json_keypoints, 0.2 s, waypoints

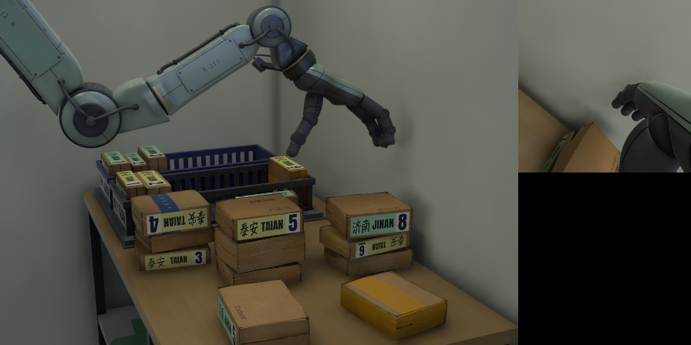R 711 -188 204, -2 -20 -98, 99 -16 1, 115, tips 20 -33 136, 27 145 136, 5 145 136, -17 146 132. Base. Camera -22 -1221 521, 46 84 -27, 88 -48 -1
{"arm": {"points": [714.0, -163.2, 321.2, 644.4, -176.6, 203.0, 777.8, -198.8, 204.4], "thumb": [19.5, -33.2, 135.9], "index": [27.4, 144.8, 135.8], "middle": [5.2, 144.8, 136.5], "ring": [-16.7, 146.0, 132.5]}, "base": [0.0, 0.0, 0.000]}

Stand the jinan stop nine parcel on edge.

{"arm": {"points": [710.1, -213.5, 320.7, 638.3, -208.9, 203.2, 760.4, -266.9, 204.1], "thumb": [19.6, -33.2, 135.8], "middle": [5.2, 144.8, 136.3], "ring": [-16.6, 146.1, 132.4]}, "base": [-0.1, 0.0, 0.000]}
